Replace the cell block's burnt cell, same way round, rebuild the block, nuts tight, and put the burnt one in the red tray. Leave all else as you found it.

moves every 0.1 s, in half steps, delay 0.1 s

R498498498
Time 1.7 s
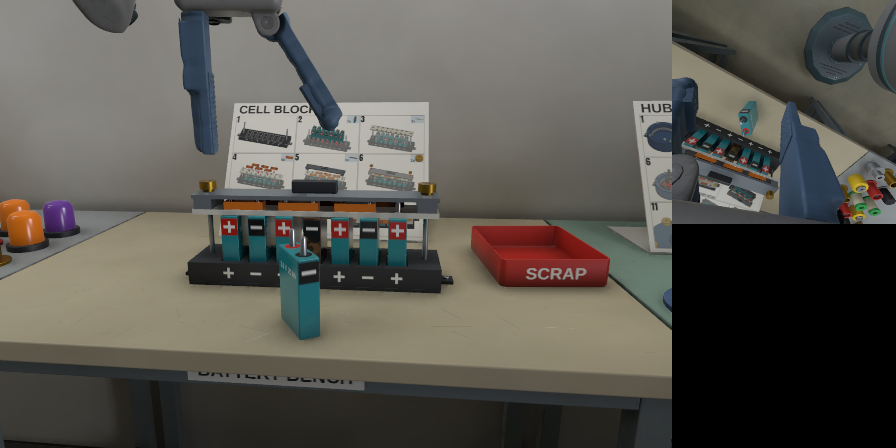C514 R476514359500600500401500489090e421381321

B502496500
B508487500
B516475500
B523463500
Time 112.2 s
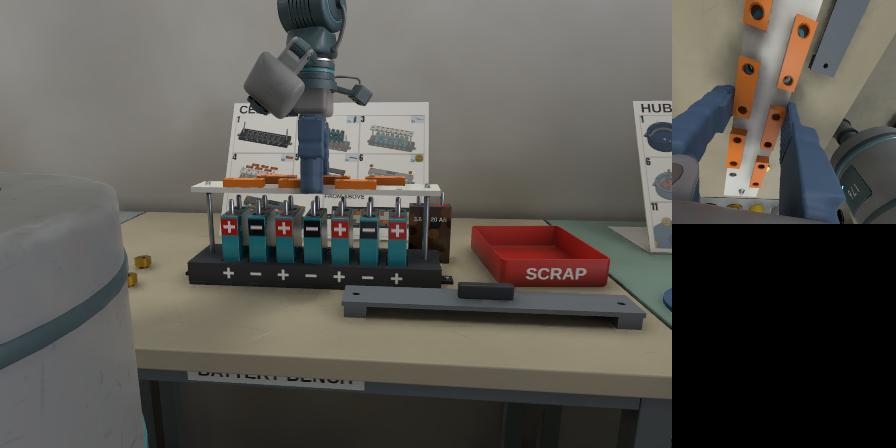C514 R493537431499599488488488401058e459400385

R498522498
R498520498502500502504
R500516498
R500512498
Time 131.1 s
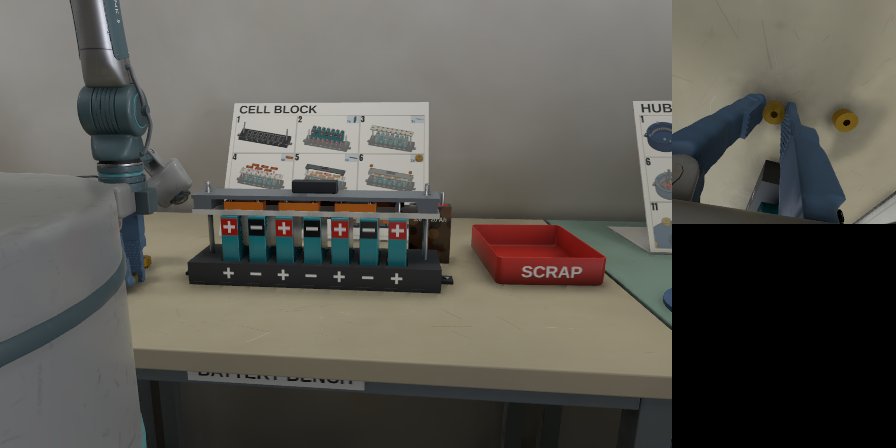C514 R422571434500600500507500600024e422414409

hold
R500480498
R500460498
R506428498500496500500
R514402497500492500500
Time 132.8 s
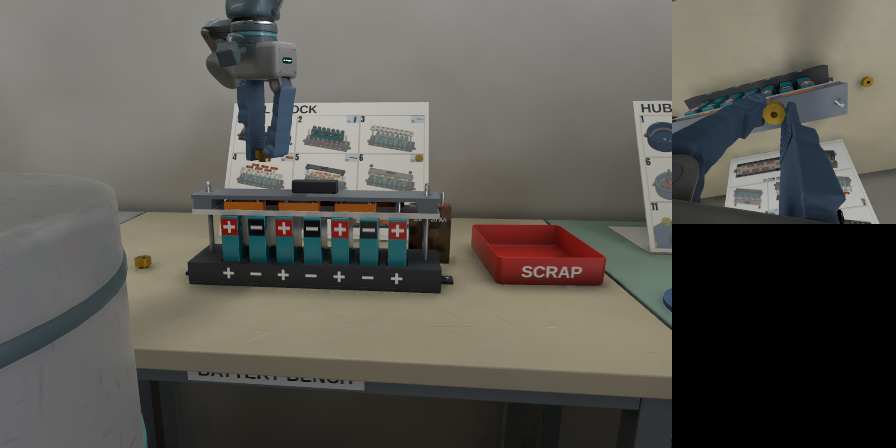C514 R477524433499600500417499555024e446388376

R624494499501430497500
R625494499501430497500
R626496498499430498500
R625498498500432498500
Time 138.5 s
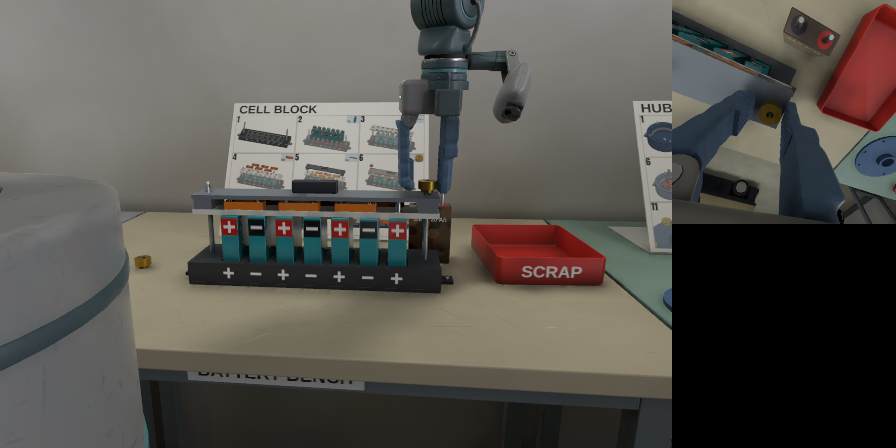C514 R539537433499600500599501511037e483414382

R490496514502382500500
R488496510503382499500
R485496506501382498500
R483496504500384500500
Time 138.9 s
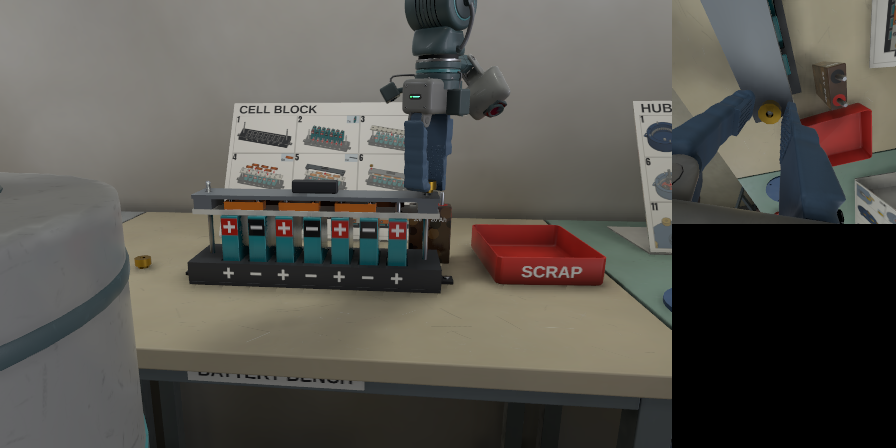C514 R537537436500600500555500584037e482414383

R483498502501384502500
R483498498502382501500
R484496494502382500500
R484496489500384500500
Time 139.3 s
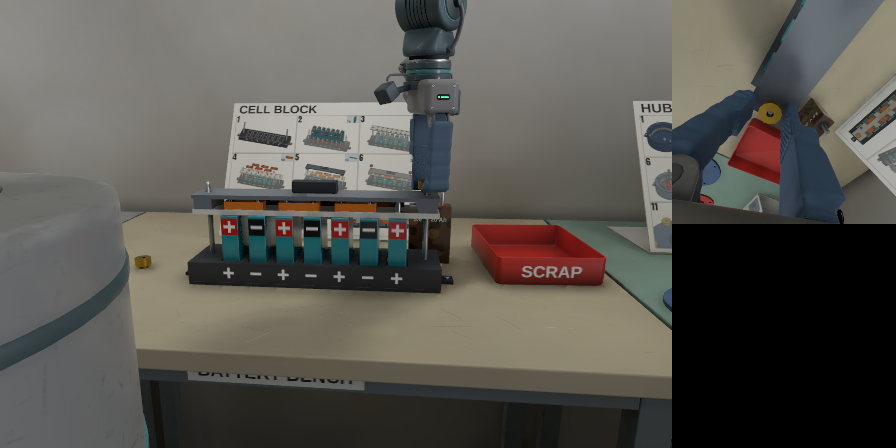C514 R534537437500600500471500596037e480413384

R486498487500384500500
R488498486502382501500
R491496484501382501500
R494496481500384500500
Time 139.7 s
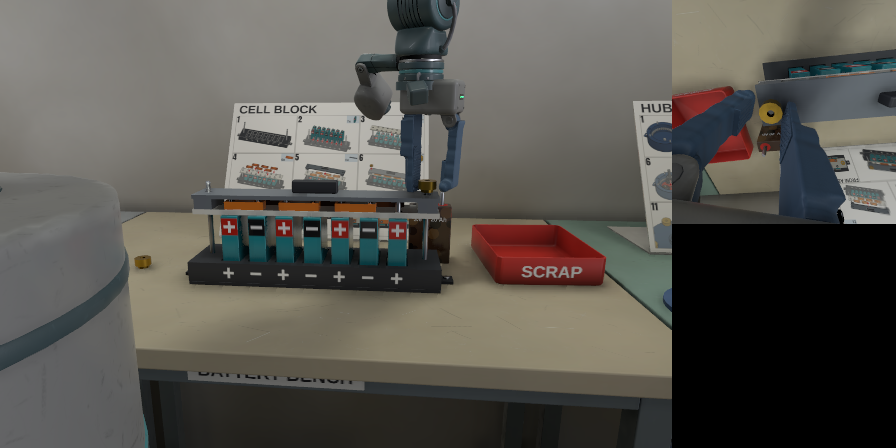C514 R532537435500600500408500539037e479411383

R498498480500384500500
R501498482500382500500
R505498482500382500500
R508496486500382500500
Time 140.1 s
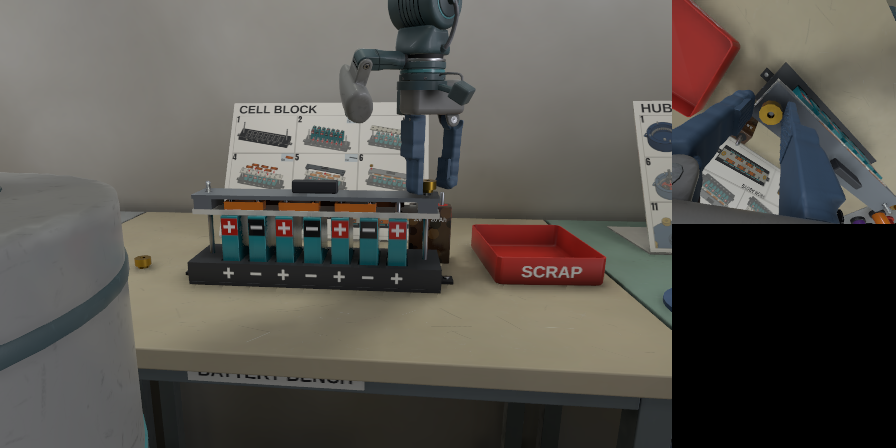C514 R532537431500600500411500454037e479409381

R511496488500382500500
R513496490500382500500
R514496492500386500500
R510498499499406498500
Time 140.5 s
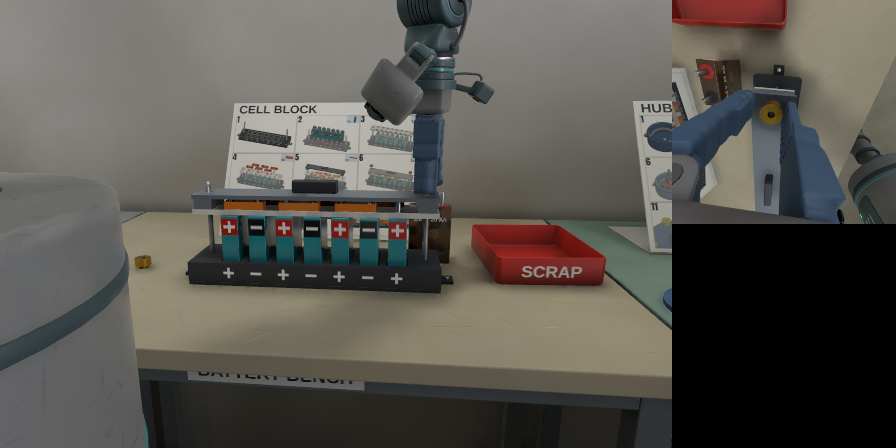C514 R534537429499600500478500402037e480409380

R506498503500430498463
R502498504500460500500
hold
hold
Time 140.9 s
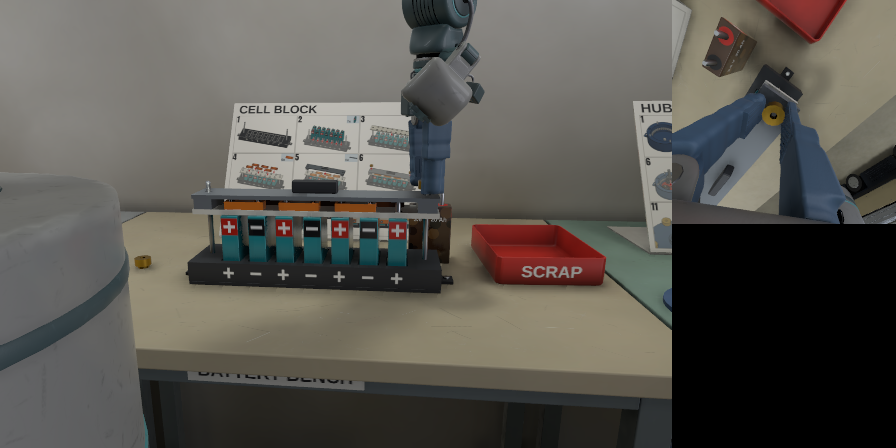C514 R536537430499600500522500402025e481411380

hold
hold
R492496498502550498500
R488496497502598498500
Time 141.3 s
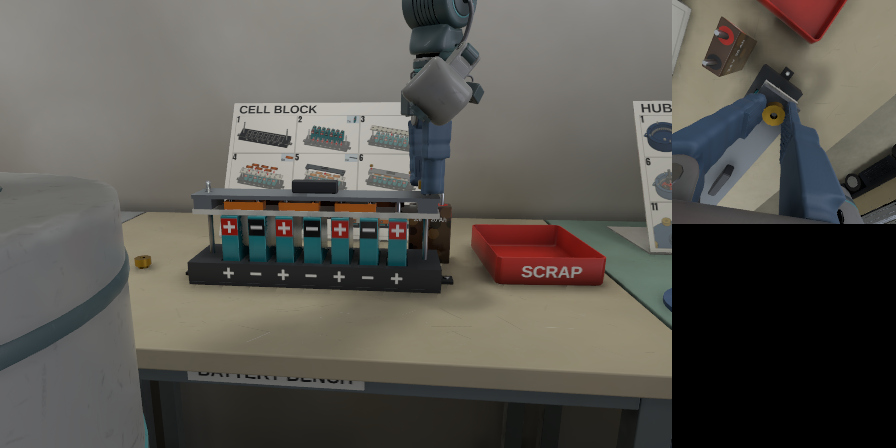C514 R536537430500600499518499402024e481411380

R486498501502616500500
R486498504500616500500
R488498507500618500500
R489498509503618501500
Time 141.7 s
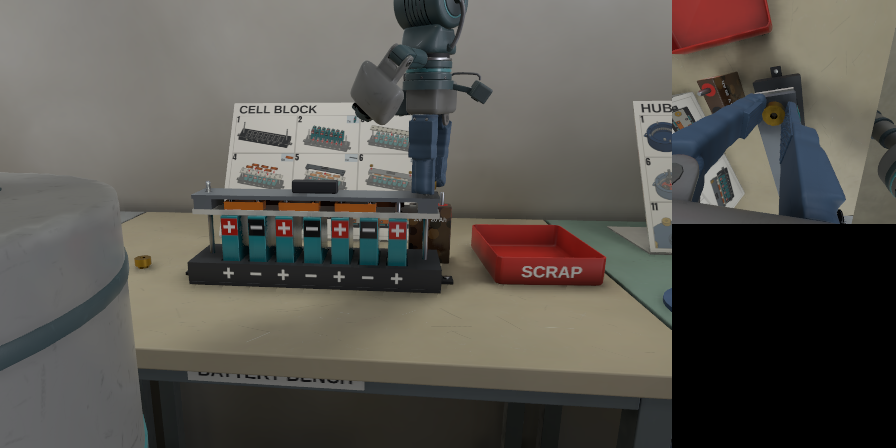C514 R533537430500600499437500422024e480410381

R493496510503616500500
R495496511502616501500
R498496512502618501500
R500496512500618498500
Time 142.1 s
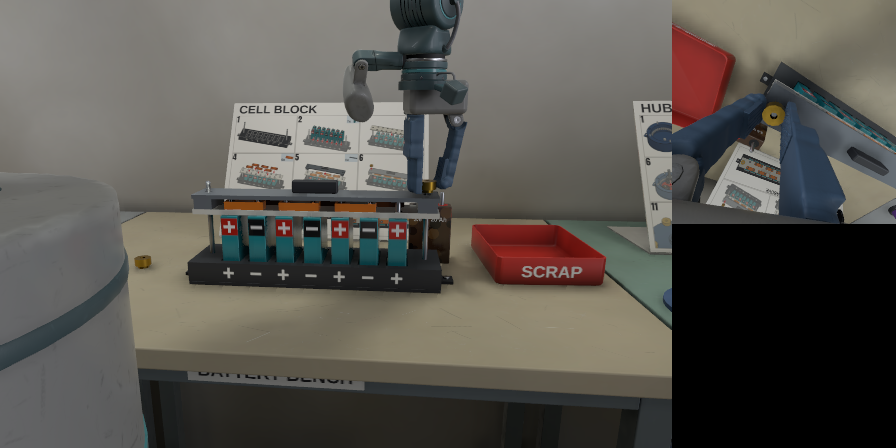C514 R532537432500600499400500499024e479410382

R503496512500618498500
R506496511502616499500
R510496508502616499500
R511496506501618499500
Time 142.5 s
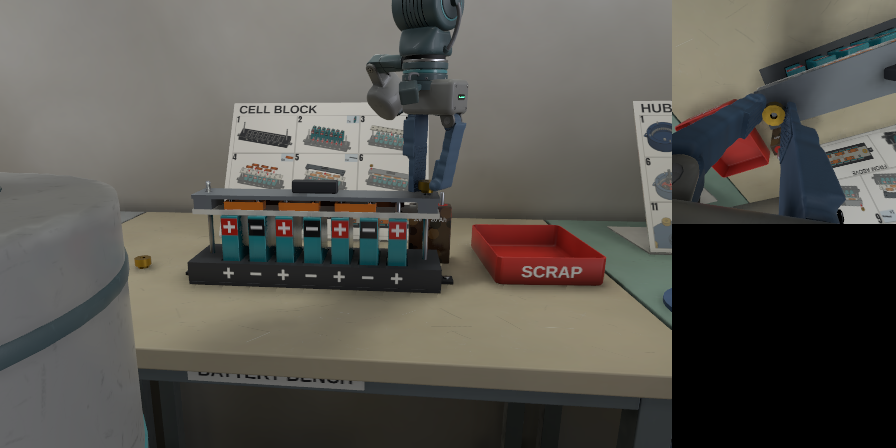C514 R533537435499600500435500576024e480412383

R512496504501618498500
R513496501499618497500
R512496498498616498500
R512496495500616498500
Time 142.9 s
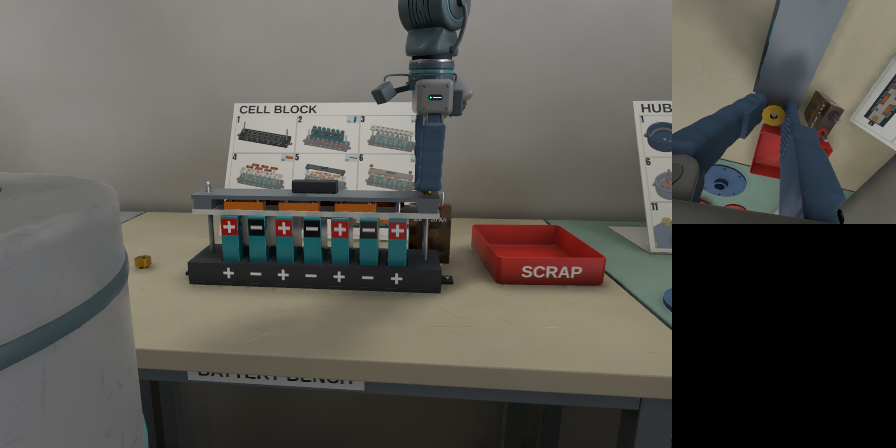C514 R535537436499600500517500599024e481413383

R511496493499618498500
R511496490497618499500
R508496488497618500500
R505496486498618499500
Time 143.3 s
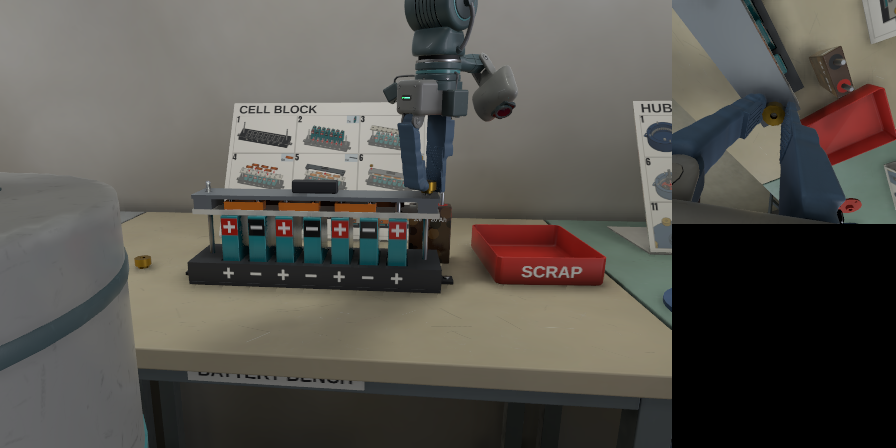C514 R538537434500600500586500550024e482414382

R502496486498618499500
R499496485500614500500
R498496488500596500500
R496496491498572500513
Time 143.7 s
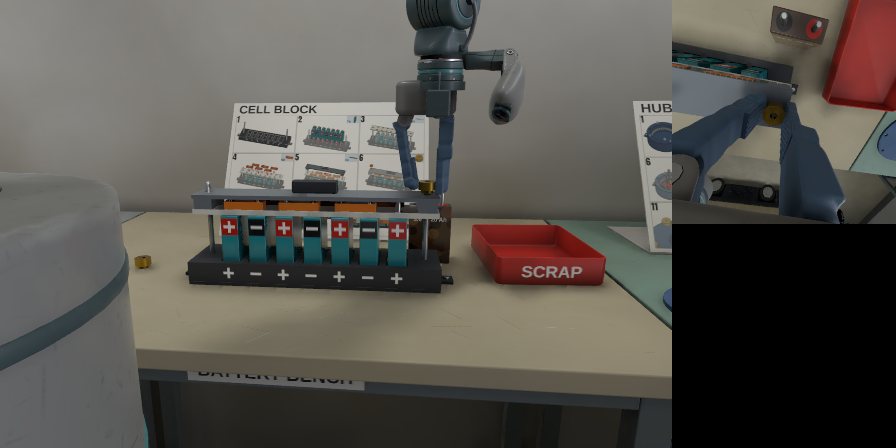C514 R538537432500600501595500468024e482412381

R497496493498540501500
hold
hold
R499498498500490500500
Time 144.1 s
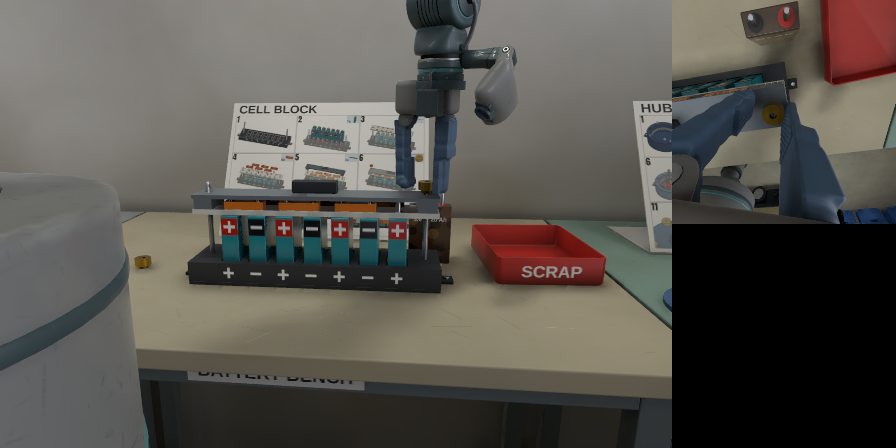C514 R538537431500600500584500446037e482412381

R504498502500450500500
R507498508500408500500
R505498511500386500500
R499496513502382500500
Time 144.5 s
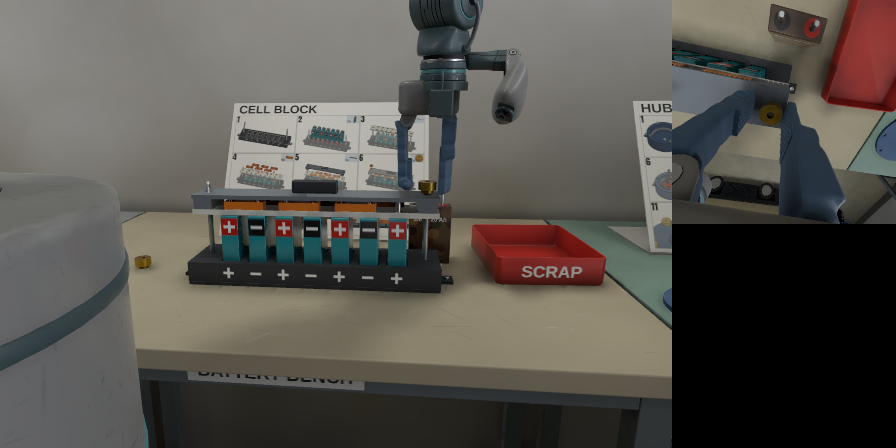C514 R539537432500600499599500489037e483413381

R494496512502382500500
R491496512502384500500
R489496510500384500500
R487496507500382500500
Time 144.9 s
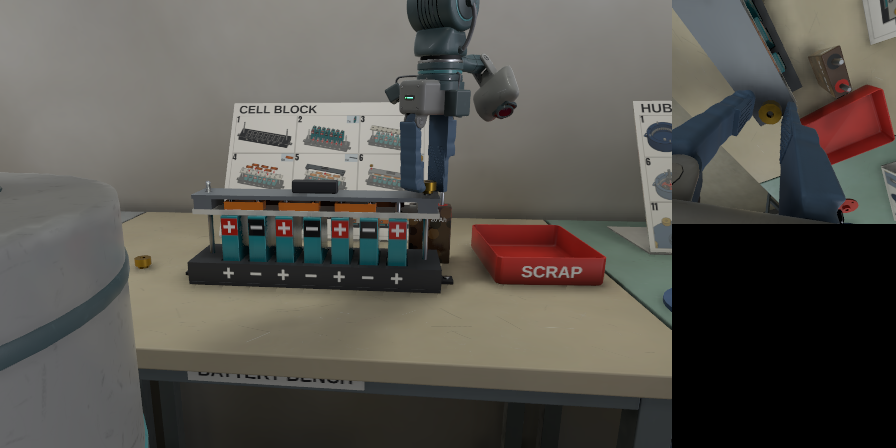C514 R538537436500600500572500569037e482414383

R483496504502382499500
R481498503503382501500
R481496499502382501500
R482498492500384500500
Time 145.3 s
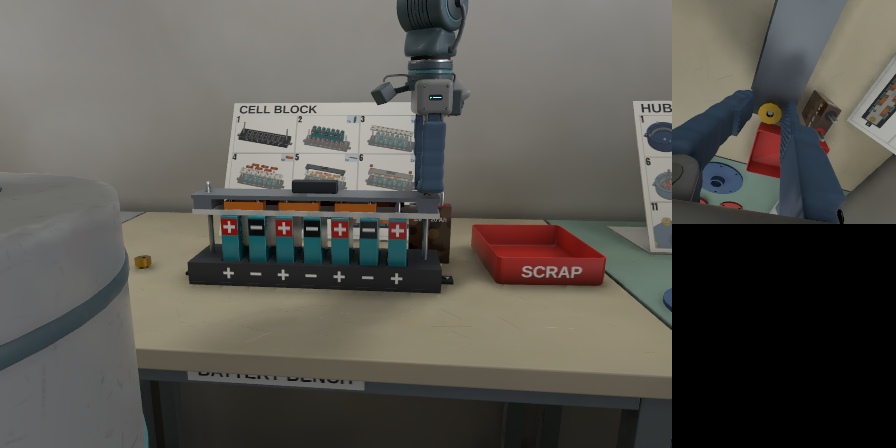C514 R535537437500600500492500600037e481413384

R484496489500384500500
R486496487500382500500
R489498485500382500500
R491498484500384500500
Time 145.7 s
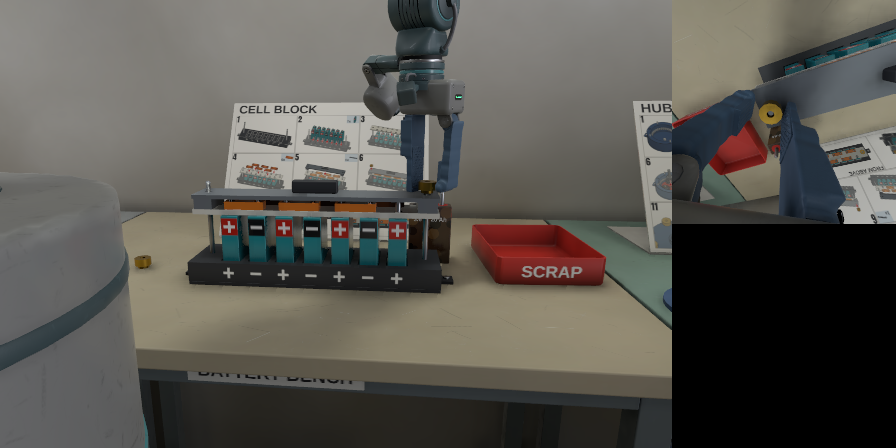C514 R532537435500600500419500558037e479411383

R495496482501384502500
R499496482501382502500
R501498482500382500500
R505498482500382500500
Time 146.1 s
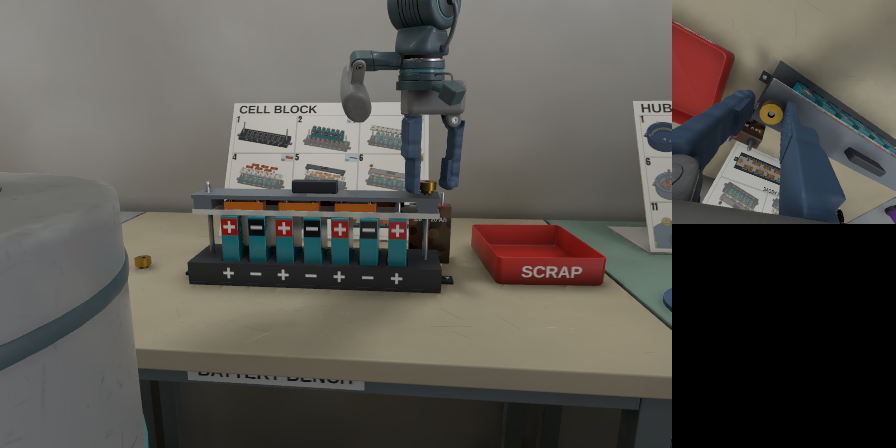C514 R531537432500600500403500475037e479410381

R508496486500382500500
R511496488500384500500
R513498490500384500500
R514498492499386498500
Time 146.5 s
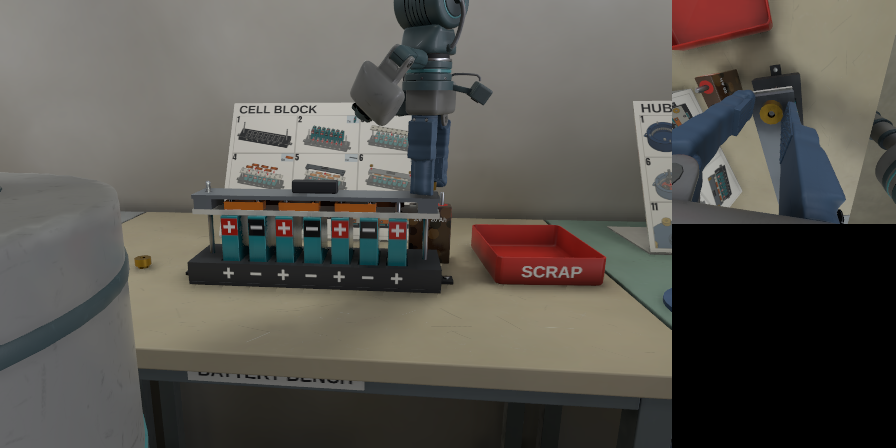C514 R533537429500600500457500410037e480409380

R510498499499404498500
R507496505500428500463
R502496504500460500500
hold
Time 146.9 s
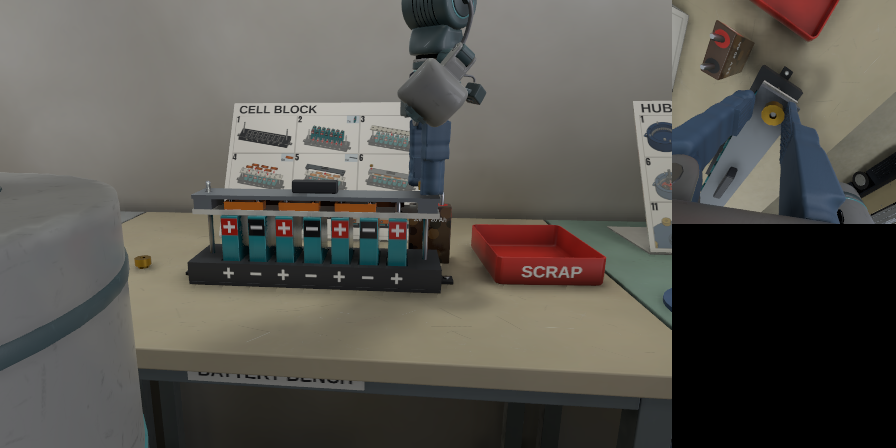C514 R536537430499600500520500402037e481411380

hold
hold
hold
hold
hold
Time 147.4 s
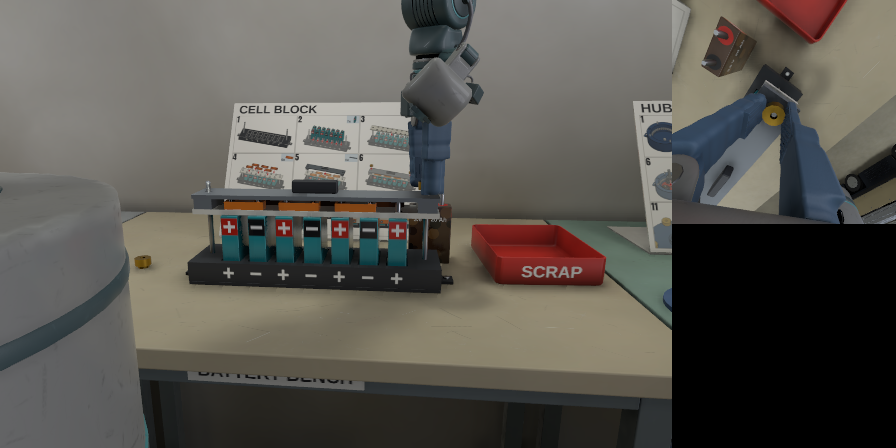C514 R536537430500600499522499402024e481411380

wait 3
R497494495
hold
hold
R493494496502548500500
R486494497502598500500
R486496499502618500500
